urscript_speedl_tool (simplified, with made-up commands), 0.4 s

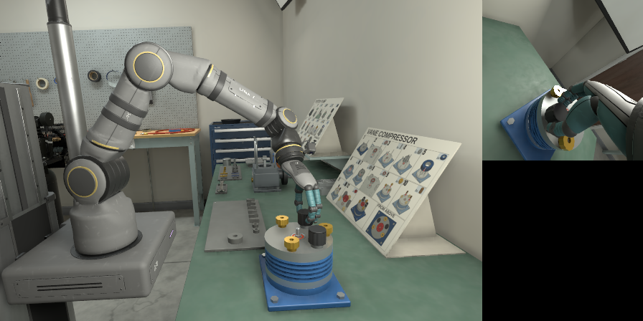R 130 239 573, -1 100 0, 25 0 -97, 41, tips 12 12 104, 20 66 105, 5 66 105. Base. Camera 368, -1 20 98, 100 4 0

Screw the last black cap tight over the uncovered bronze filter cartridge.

speedl(in_tool([-0.002, -0.001, 0.002, -0.01, -0.02, -1.82]), a=5)
rq_move(160)
set_thumb([0.000, 0.016, 0.000])
set_index([0.000, -0.012, 0.000])
set_middle([0.000, -0.012, 0.000])
set_base([0.000, 0.000, 0.000])
